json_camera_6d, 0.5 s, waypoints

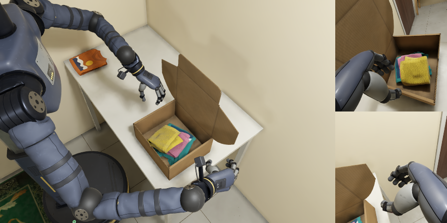R 179 177 928, 3 -27 96, 100 3 -3, 48, tips 14 15 124, 22 79 125, 4 77 125, -12 78 121, -27 80 109. L -73 -49 1161, -4 74 67, -97 -19 16, 46, tips 15 -16 125, 21 -77 125, 4 -78 125, -12 -78 121, -27 -80 109. Base. Camera 1933, 0 -59 -81
{"right": {"position": [0.179, 0.177, 0.928], "rotation": [0.023, -0.961, -0.276, 0.999, 0.031, -0.025], "gripper": 0.048, "thumb": [0.014, 0.015, 0.124], "index": [0.022, 0.079, 0.125], "middle": [0.004, 0.077, 0.125], "ring": [-0.012, 0.078, 0.121], "little": [-0.027, 0.080, 0.109]}, "left": {"position": [-0.073, -0.049, 1.161], "rotation": [-0.245, 0.648, -0.721, -0.969, -0.191, 0.158], "gripper": 0.046, "thumb": [0.015, -0.016, 0.125], "index": [0.021, -0.077, 0.125], "middle": [0.004, -0.078, 0.125], "ring": [-0.012, -0.078, 0.121], "little": [-0.027, -0.080, 0.109]}, "base": [0.000, 0.000, 0.000]}

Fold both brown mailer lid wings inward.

{"right": {"position": [0.210, 0.157, 0.942], "rotation": [0.006, -0.962, -0.274, 1.000, 0.007, -0.002], "gripper": 0.047, "thumb": [0.015, 0.015, 0.124], "index": [0.021, 0.078, 0.125], "middle": [0.004, 0.077, 0.125], "ring": [-0.013, 0.078, 0.121], "little": [-0.028, 0.080, 0.109]}, "left": {"position": [-0.116, -0.148, 1.192], "rotation": [0.157, 0.353, -0.922, -0.978, 0.188, -0.095], "gripper": 0.046, "thumb": [0.015, -0.016, 0.125], "index": [0.021, -0.078, 0.125], "middle": [0.004, -0.078, 0.125], "ring": [-0.012, -0.078, 0.121], "little": [-0.027, -0.080, 0.109]}, "base": [0.000, 0.000, 0.000]}
